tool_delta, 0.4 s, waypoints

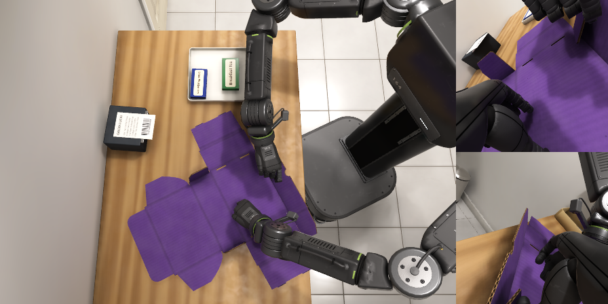R 124 1000 219, 5 98 -16, 31 -17 -94, 30, tips 13 10 91, 13 68 91, 5 37 62, -8 34 56, -18 33 50. L 55 1042 101, -1 100 1, 69 1 -73, 45, tips 12 1 106, 12 -75 107, 5 -38 53, -8 -36 47, -18 -35 43. Base. Camera 1056, 0 96 26, 100 0 0

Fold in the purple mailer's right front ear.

R467455446497496523501t500500500i500501500m500500500r500500500l501499499 L500501509500500500485t501490502i501505500m500500500r500500500l500500500 B500500500
